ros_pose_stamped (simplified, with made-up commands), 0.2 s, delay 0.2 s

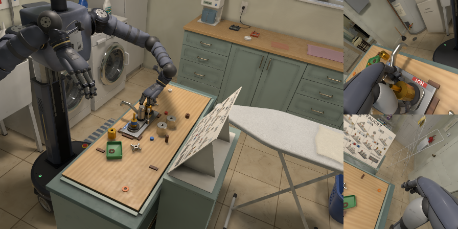R 529 -305 1259, 0 0 -100, 100 0 0, 96, tips 15 -12 123, 21 106 124, 4 106 125, -13 107 122, -28 104 102. L 496 158 934, 0 0 -100, 33 94 0, 45, tips 15 -17 124, 23 -77 125, 6 -77 125, -10 -41 66, -22 -40 59. Base. Camera 1193 -857 1774, -39 72 -58, 83 55 12
right_pose: {position: {x: 0.5289, y: -0.3051, z: 1.2587}, orientation: {x: 0.707, y: 0.707, z: 0.000, w: 0.000}}
right_gripper: {position: 0.0960}
right_thumb: {thumb_x: 0.0149, thumb_y: -0.0120, thumb_z: 0.1231}
right_index: {index_x: 0.0211, index_y: 0.1056, index_z: 0.1242}
right_middle: {middle_x: 0.0039, middle_y: 0.1063, middle_z: 0.1253}
right_ring: {ring_x: -0.0126, ring_y: 0.1067, ring_z: 0.1216}
right_little: {little_x: -0.0282, little_y: 0.1044, little_z: 0.1022}
left_pose: {position: {x: 0.4960, y: 0.1584, z: 0.9339}, orientation: {x: 0.168, y: 0.986, z: -0.002, w: 0.001}}
left_gripper: {position: 0.0450}
left_thumb: {thumb_x: 0.0146, thumb_y: -0.0168, thumb_z: 0.1241}
left_index: {index_x: 0.0234, index_y: -0.0768, index_z: 0.1253}
left_middle: {middle_x: 0.0064, middle_y: -0.0768, middle_z: 0.1252}
left_ring: {ring_x: -0.0096, ring_y: -0.0405, ring_z: 0.0656}
left_little: {little_x: -0.0217, little_y: -0.0396, little_z: 0.0593}
base: {forward: 0.0000, left: 0.0000, turn_left: 0.000}

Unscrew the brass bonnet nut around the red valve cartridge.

right_pose: {position: {x: 0.5288, y: -0.3056, z: 1.2586}, orientation: {x: 0.707, y: 0.707, z: 0.000, w: 0.000}}
left_pose: {position: {x: 0.4955, y: 0.1583, z: 0.9336}, orientation: {x: 0.355, y: 0.935, z: 0.000, w: -0.002}}
left_gripper: {position: 0.0342}
left_thumb: {thumb_x: 0.0147, thumb_y: -0.0203, thumb_z: 0.1241}
left_index: {index_x: 0.0234, index_y: -0.0695, index_z: 0.1253}
left_middle: {middle_x: 0.0064, middle_y: -0.0695, middle_z: 0.1252}
left_ring: {ring_x: -0.0096, ring_y: -0.0406, ring_z: 0.0654}
left_little: {little_x: -0.0207, little_y: -0.0386, little_z: 0.0599}
base: {forward: 0.0000, left: 0.0000, turn_left: 0.001}
